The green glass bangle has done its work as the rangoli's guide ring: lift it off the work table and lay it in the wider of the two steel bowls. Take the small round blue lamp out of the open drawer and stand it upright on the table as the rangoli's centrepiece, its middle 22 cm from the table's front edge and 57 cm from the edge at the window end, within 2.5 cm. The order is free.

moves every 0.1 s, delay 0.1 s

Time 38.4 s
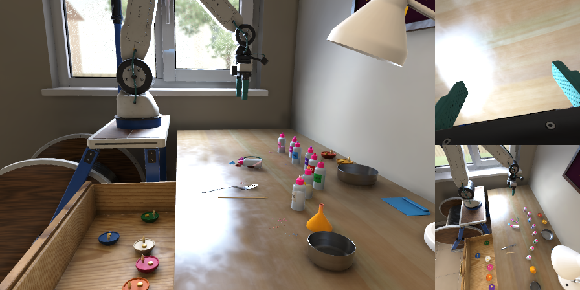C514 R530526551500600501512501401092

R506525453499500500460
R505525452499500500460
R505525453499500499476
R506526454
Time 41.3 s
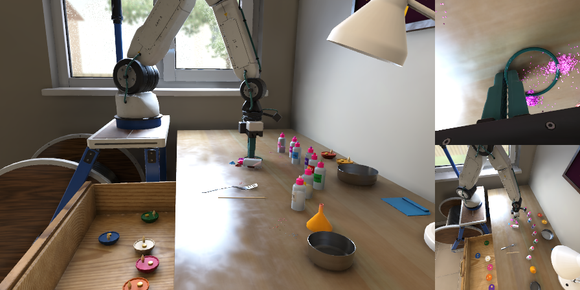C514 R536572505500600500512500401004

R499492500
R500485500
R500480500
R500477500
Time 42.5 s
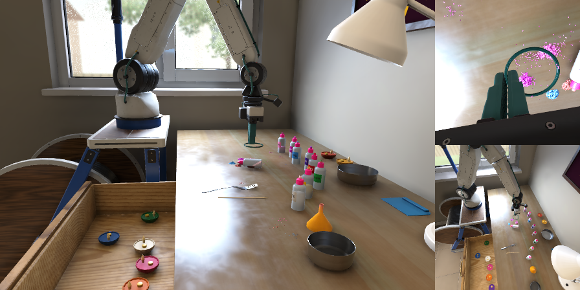C514 R536560505500600500512500401004

R514476489
R521473483
R530478476
R538485471
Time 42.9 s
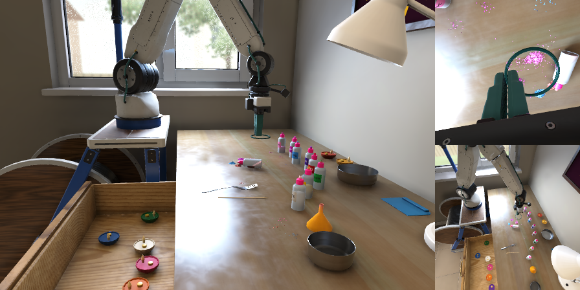C514 R542550500500600500512500401004

R541493468
R542498467500500500500
R543500467
R542500467
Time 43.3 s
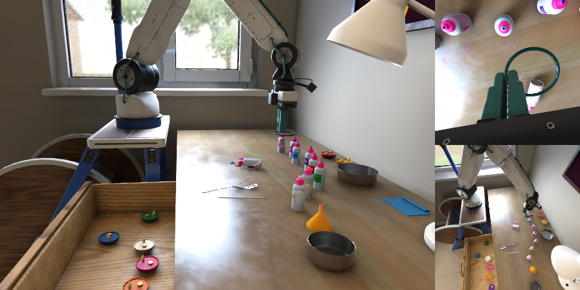C514 R560546487500600500512500401004

R542500467
R542500467
R542500467
R542501467
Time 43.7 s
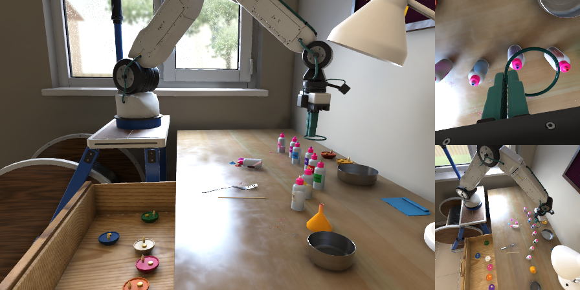C514 R579546472500600500512501401004

R542506468
R538512471
R529519478
R519523485
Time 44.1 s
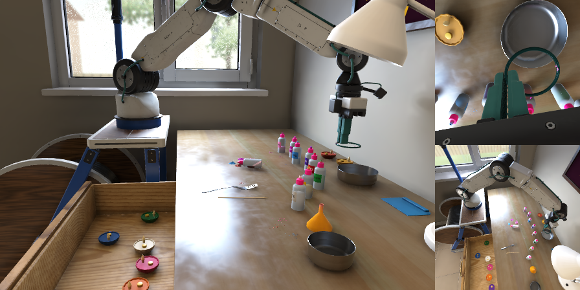C514 R597549459499600501512501401004

R510520492
R505514496
R502506499
R500503500
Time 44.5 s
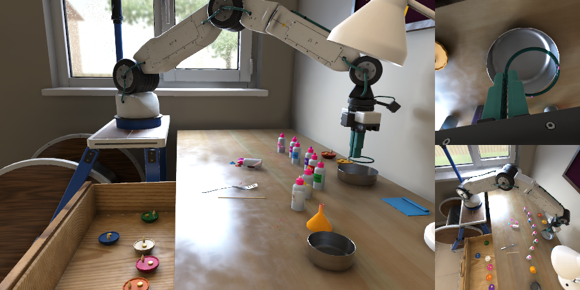C514 R603557454500600500512500401004

hold
hold
R500500500
R499508500
R498516501
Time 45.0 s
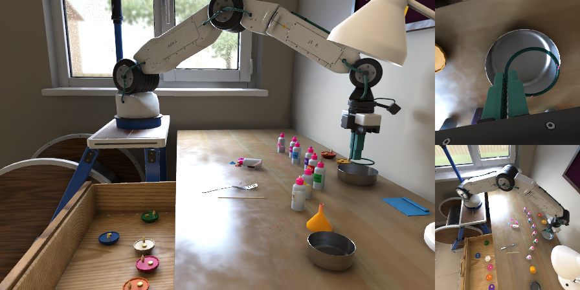C514 R603558454500600500512500401004

R499523501
R500524500
R500521500
R500513500
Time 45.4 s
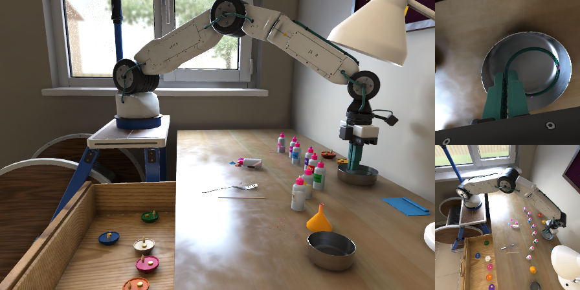C514 R603567454500600500512500401004

R499508500
R499504500500500500510
R500501500500500500508
hold
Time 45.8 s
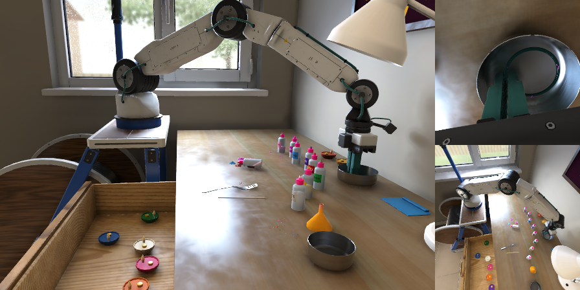C514 R602571454500600500512500401004

hold
hold
hold
hold
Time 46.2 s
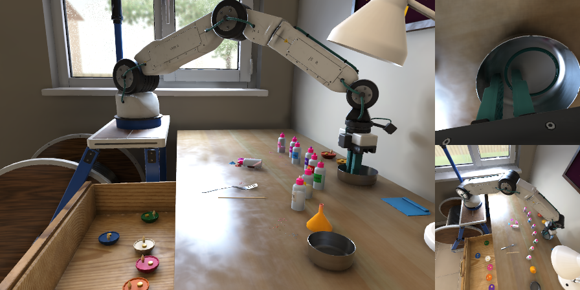C514 R603571454500600500512500401012

hold
R500490500
R500478500
R500467500
R498461500500500500540
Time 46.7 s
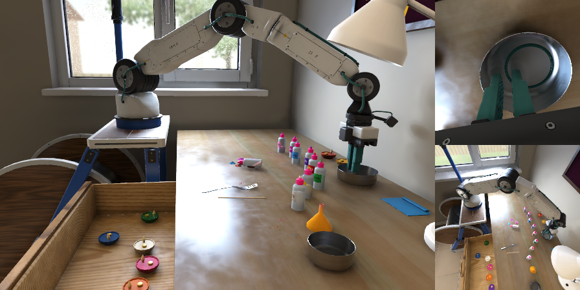C514 R603565454500600500512500401012

R489456499500500500540
R478459496500500500540
R465471493500500500540
R455486492500500501540
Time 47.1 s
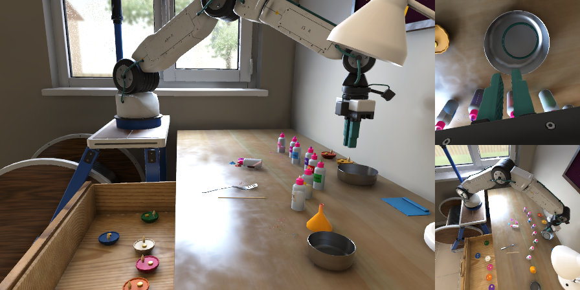C514 R598549453501600500512500401012

R450494491500500501536
R449498491
R448500491500500500500
R449501491
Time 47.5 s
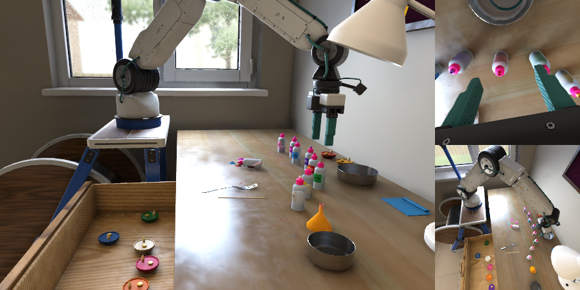C514 R574545449500600500512500401066

R449502491
R449503491
R449504491
R449506491
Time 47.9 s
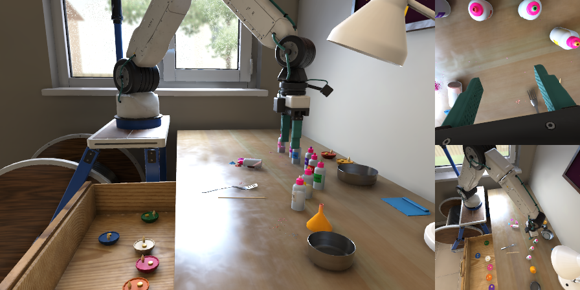C514 R551546444501600500512500401066

R449508491
R449509491
R450509490
R450511490
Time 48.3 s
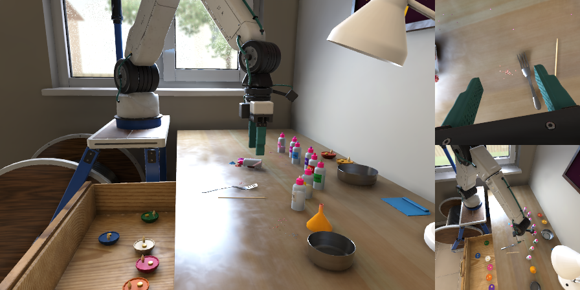C514 R528550440500600500512500401066

R450512491
R450513492
R451513491
R451514491
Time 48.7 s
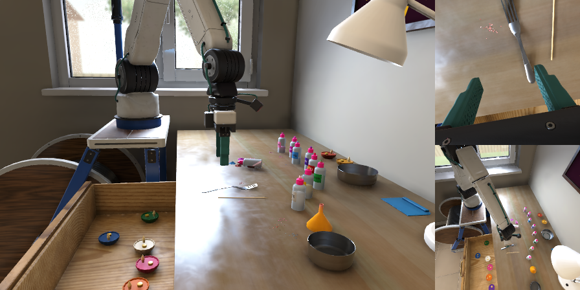C514 R506556436501600500512500401066

R451514491
R451514491
R451514491
R451514491
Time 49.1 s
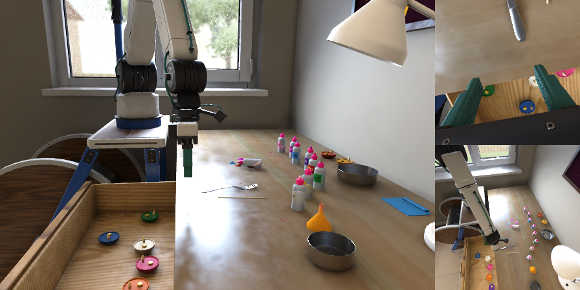C514 R484562431501600500512500401066

R451515491
R451516491
R452519492
R454521492
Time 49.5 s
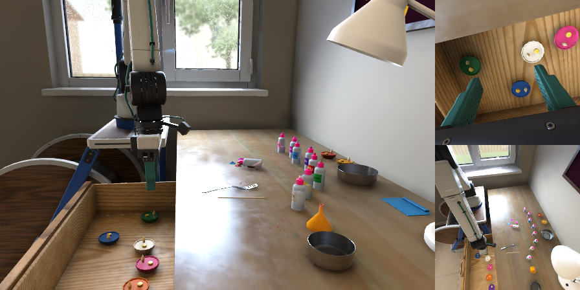C514 R463569427501600500512500401066

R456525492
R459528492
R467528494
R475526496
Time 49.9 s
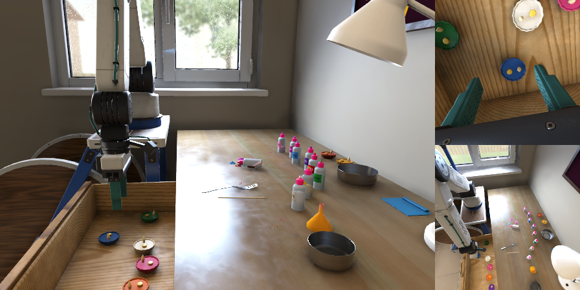C514 R444581423501600500512500401066

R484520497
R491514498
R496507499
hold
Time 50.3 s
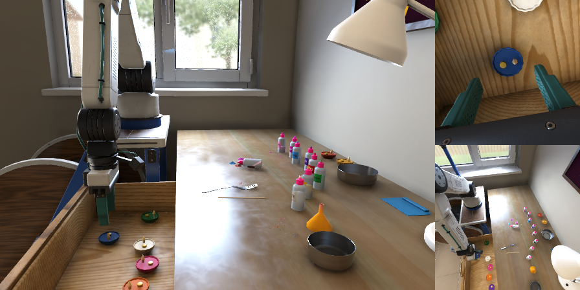C514 R438589422500600500512500401066

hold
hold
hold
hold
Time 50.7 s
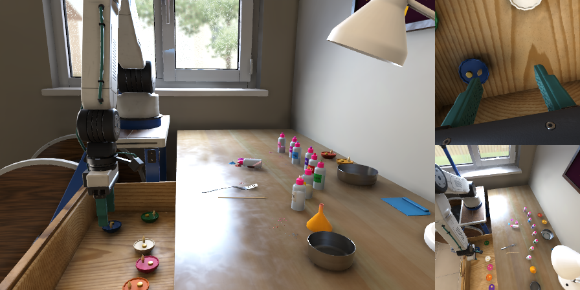C514 R437589422500600500512500401066

hold
R498500509
R496500520
R495500527
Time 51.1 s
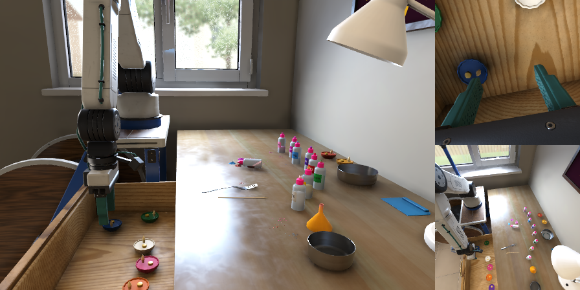C514 R437589425500600500512500401066

R495500529
R496499524
R497499517
R498500509
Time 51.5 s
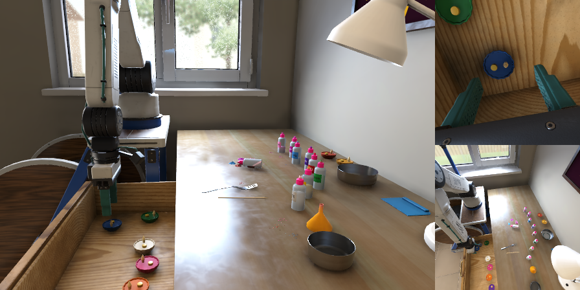C514 R435589436500600500512500401066

hold
hold
hold
R500509502
R499519504
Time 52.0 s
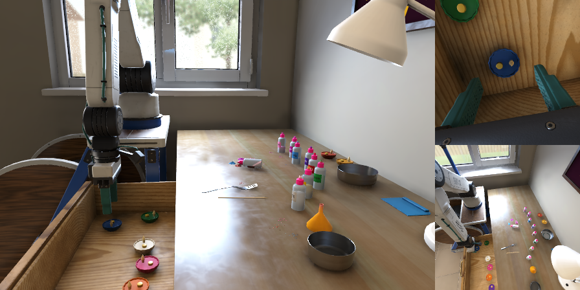C514 R434589437500600500512500401066

R499525503
R499526502
R500522501
R500515501
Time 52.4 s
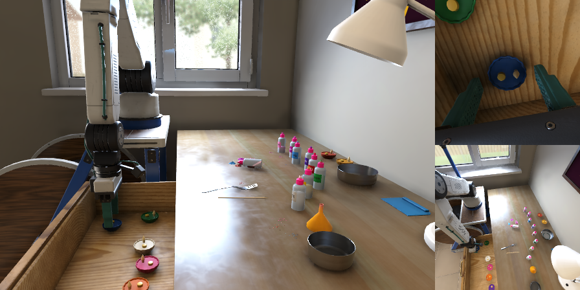C514 R434599439500600500512500401066

R500509501
R500505500
hold
hold
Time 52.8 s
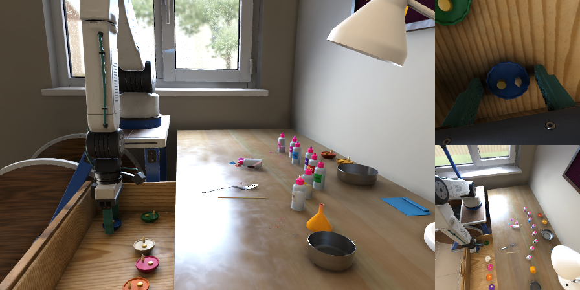C514 R434604439500600500512500401066

R500499500500500500478
hold
hold
hold
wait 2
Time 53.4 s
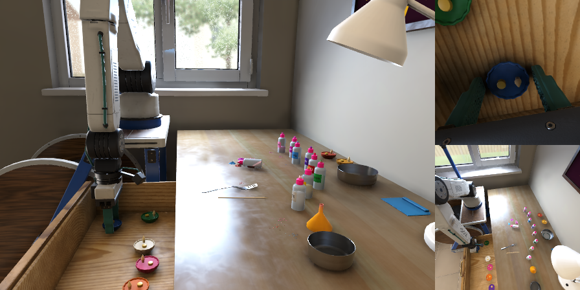C514 R434603439500600500512500401049

hold
R500495500500500500493
R500489500500500500504
R500481500
R500475501
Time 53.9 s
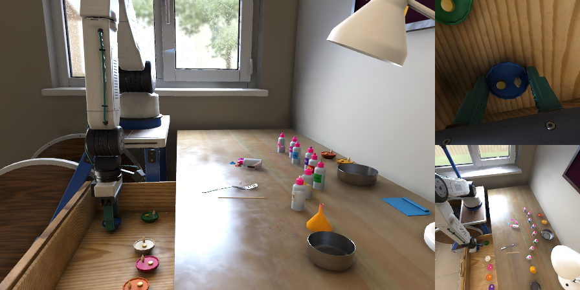C514 R434601439500600500512500401049

R499472501
R499474500
R500484500
hold
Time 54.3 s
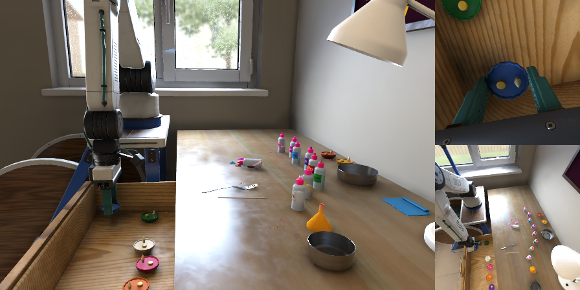C514 R434590439500600500512500401049

hold
hold
R504489502
R508477504
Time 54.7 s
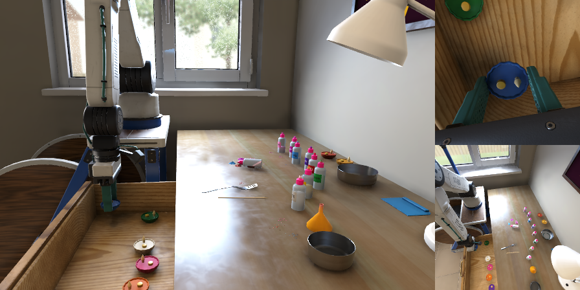C514 R434588439500600500512500401049

R511468506
R514463507
R518457510
R524453512
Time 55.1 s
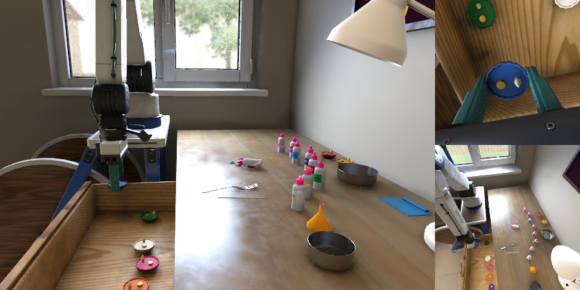C514 R439575441500600500512500401049

R532455517
R540461521
R548472525501495499500
R553482527501489499500
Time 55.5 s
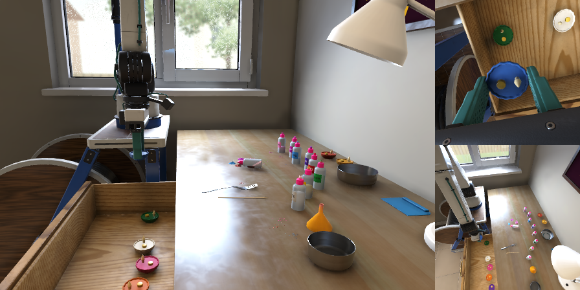C514 R455554450500600499513499401049

R555491528501483500500
R556497529500479499500
R557499529501476499500
R557499529501475499500
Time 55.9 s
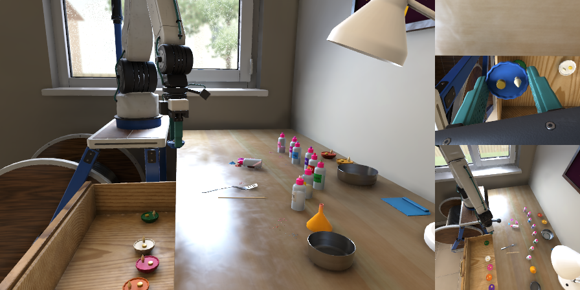C514 R476551461499600499535500406049

R556499529501476499500
R556499529500476499500
R557499529500475499500
R557500529501476499500
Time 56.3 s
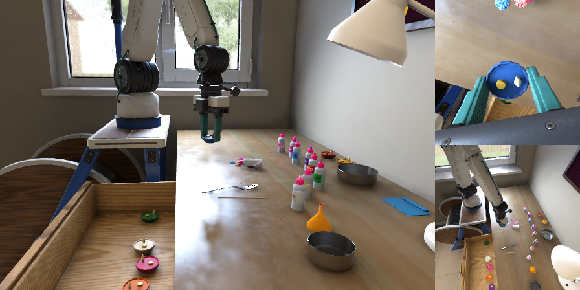C514 R504550476499600499570500429049

R553506527501480500500
R547515523501484500500
R532526516501491499500
R517535509500497499500
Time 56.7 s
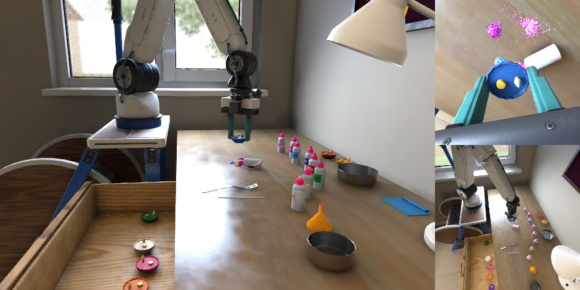C514 R525554487499600500587501450049

R508534503
R503528500
R500519500
R499513500
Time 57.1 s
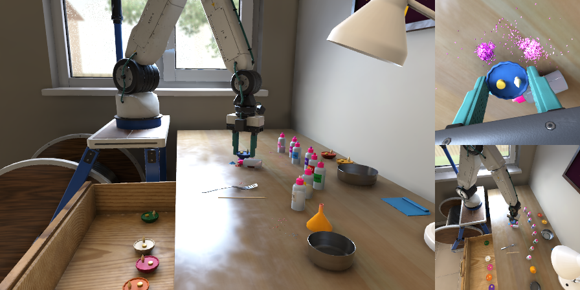C514 R528567489500600500587500451049

R500508500
R500505500
hold
hold
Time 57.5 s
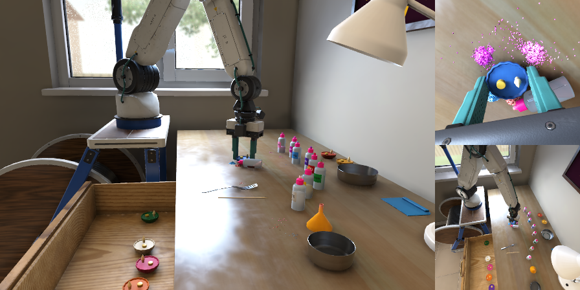C514 R528570489500600500587500451049

R500500500500500500511
hold
hold
hold
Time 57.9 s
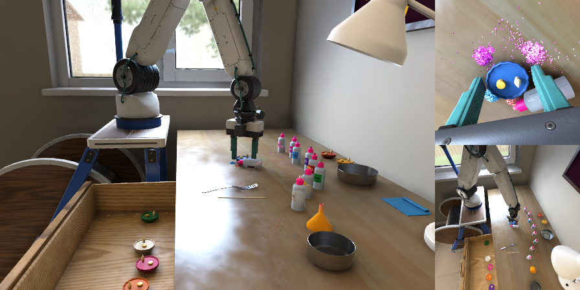C514 R528570489500600500587500451060

hold
R500495500
R500487500
R499476500
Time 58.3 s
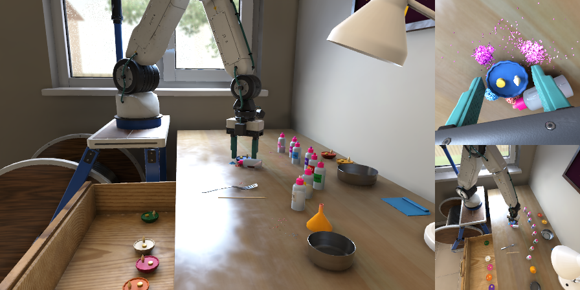C514 R528570489500600500587500451060

R499467500
R498459501
R495455503
R491458505
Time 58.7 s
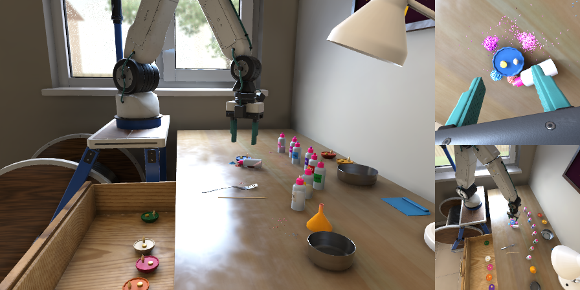C514 R527553489500600500587500451060

R489465506
R492478505
hold
hold
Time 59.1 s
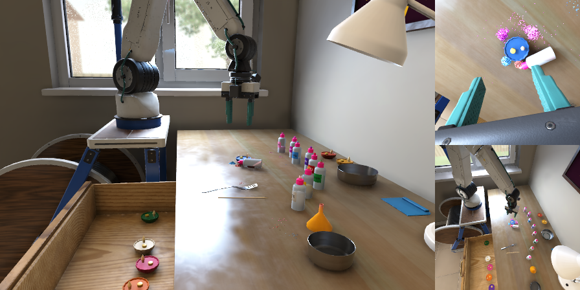C514 R523540491500600500587500451060

R500500500
hold
hold
hold
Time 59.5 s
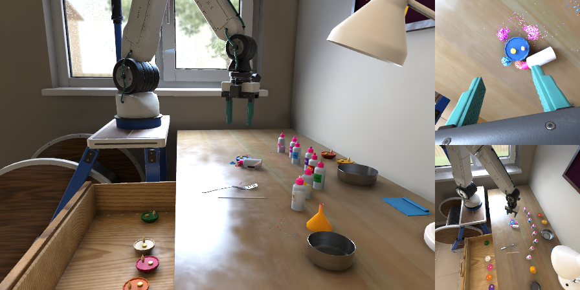C514 R523540491500600500587500451060

hold
hold
hold
hold
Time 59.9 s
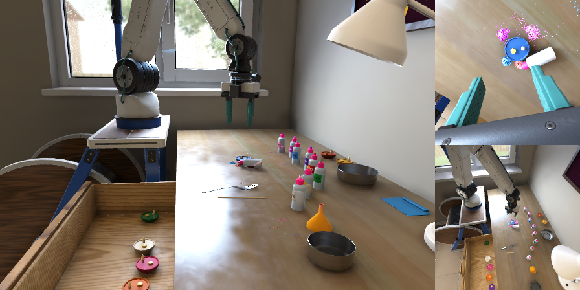C514 R523540491500600500587500451060

done
